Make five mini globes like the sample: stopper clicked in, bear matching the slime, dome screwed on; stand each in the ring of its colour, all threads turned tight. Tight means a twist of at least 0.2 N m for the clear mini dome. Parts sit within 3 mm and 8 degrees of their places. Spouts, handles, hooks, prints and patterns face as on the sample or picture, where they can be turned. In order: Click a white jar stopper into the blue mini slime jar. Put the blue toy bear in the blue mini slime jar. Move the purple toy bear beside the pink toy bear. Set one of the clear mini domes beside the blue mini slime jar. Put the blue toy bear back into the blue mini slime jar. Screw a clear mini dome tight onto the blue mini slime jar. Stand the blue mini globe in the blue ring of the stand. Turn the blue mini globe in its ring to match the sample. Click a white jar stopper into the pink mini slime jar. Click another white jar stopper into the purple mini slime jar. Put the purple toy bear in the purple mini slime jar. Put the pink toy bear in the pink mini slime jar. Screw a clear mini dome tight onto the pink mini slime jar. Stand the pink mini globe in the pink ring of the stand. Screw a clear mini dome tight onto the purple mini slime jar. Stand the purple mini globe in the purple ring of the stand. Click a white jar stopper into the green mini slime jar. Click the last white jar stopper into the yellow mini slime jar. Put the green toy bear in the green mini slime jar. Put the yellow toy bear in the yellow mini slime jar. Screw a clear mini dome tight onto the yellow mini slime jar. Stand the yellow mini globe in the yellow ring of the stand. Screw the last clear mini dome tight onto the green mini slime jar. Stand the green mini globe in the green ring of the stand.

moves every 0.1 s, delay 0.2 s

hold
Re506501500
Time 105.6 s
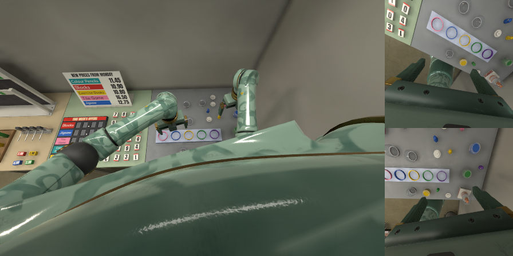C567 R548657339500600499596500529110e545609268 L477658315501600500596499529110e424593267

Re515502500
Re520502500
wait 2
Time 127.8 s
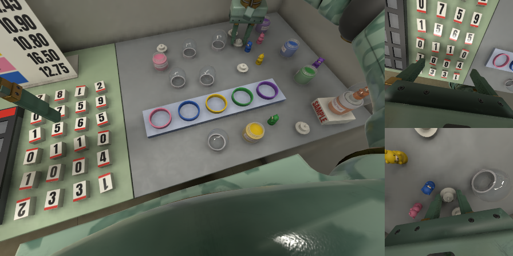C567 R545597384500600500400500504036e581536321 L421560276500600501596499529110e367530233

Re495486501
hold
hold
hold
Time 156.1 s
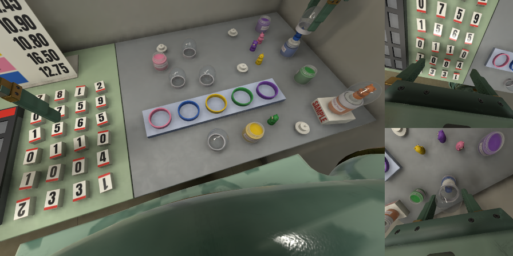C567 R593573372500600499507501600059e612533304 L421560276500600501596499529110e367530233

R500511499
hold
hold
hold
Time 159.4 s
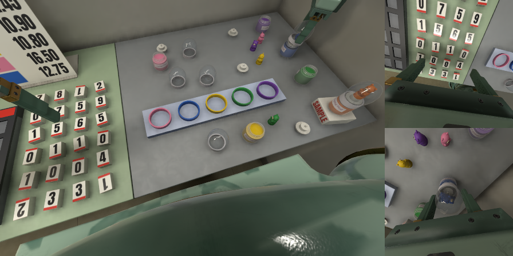C567 R593582371500600500547500588058e613534302 L421560276500600501596499529110e367530233

R499500498500537500500
R499500498500535500500
R499499499500531501500
R499499499500527501500
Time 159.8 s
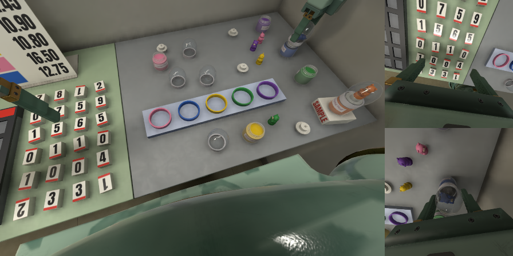C567 R592582370500600500585500552058e614533301 L421560276500600501596499529110e367530233

R500499499500520500500
R500499499500512500500
R500499500500506500500
hold
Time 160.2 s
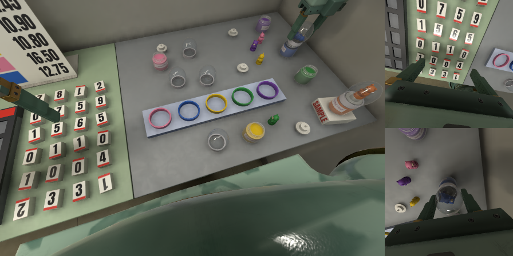C567 R592582370500600500599500516058e614532301 L421560276500600501596499529110e367530233

hold
hold
R500498499502500498500
R500497499504501495500
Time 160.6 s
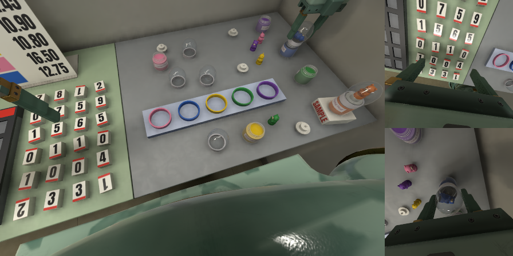C567 R592582370500600500599500510058e614532301 L421560276500600501596499529110e367530233

R499496499506502493500
R499495499508502492500
R499496499509502490500
R500496499509502489500
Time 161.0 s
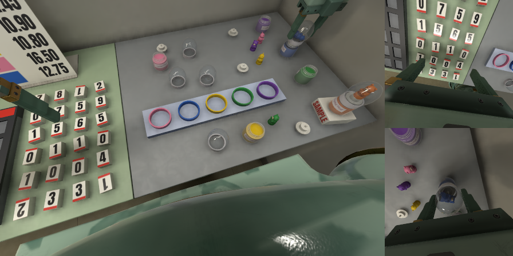C567 R592581370506600505599494509058e615532300 L421560276500600501596499529110e367530233

R499497499510503488500
R499497499511503488500
R498497498512502488500
R498497496512502489500
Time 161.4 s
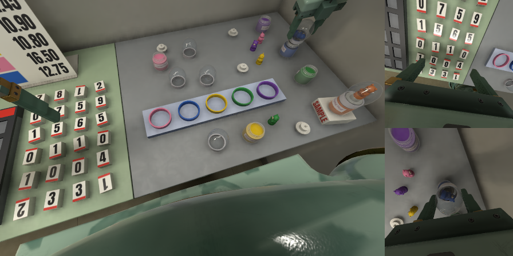C567 R592580370522596518597477503058e617532298 L421560276500600501596499529110e367530233

R496498495512502490500
R495498493511502490500
R493498489510502491500
R490498486509501493500
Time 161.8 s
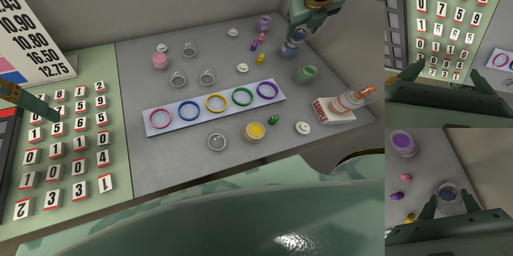C567 R590579369538587533592462495058e618532297 L421560276500600501596499529110e367530233

R489498484507501495500
R489498483505501496500
R490498486
R493498489
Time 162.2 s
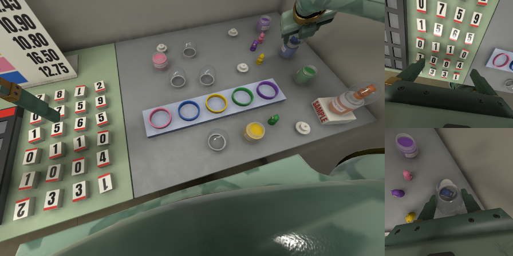C567 R587578364547578542588454488058e619533296 L421560276500600501596499529110e367530233

R496499494
hold
hold
hold
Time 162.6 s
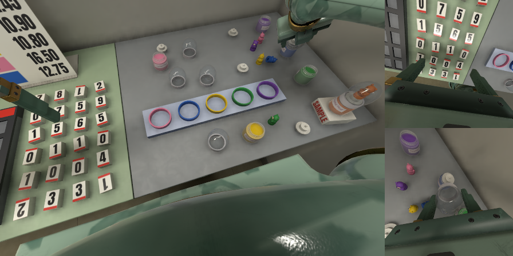C567 R584577359549575544586452486058e618533297 L421560276500600501596499529110e367530233

hold
hold
hold
hold
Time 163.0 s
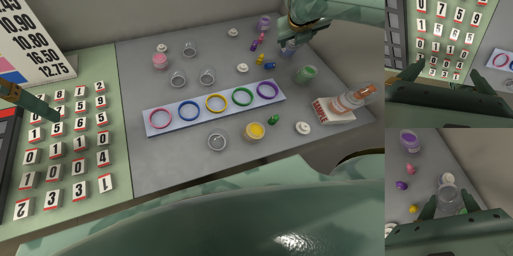C567 R583577359549575544586452486058e618533297 L421560276500600501596499529110e367530233

hold
hold
hold
hold
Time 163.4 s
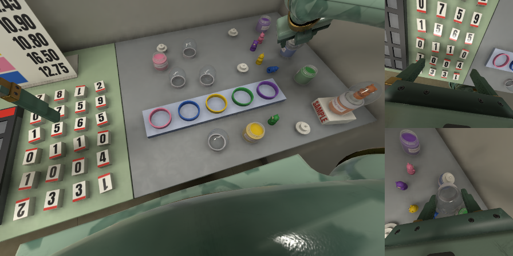C567 R583577359549575544586452486058e618533297 L421560276500600501596499529110e367530233

hold
hold
hold
hold
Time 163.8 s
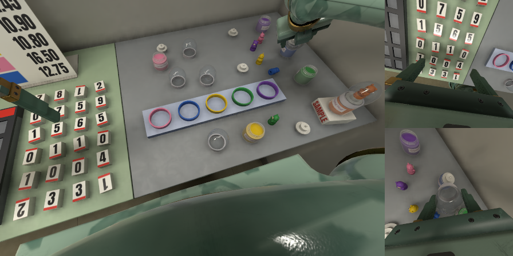C567 R583577359549575544586452486058e618533297 L421560276500600501596499529110e367530233

R500496502497496500500
R500493506493491501500
R500489511487485502500
R500487515483480502500e499492501
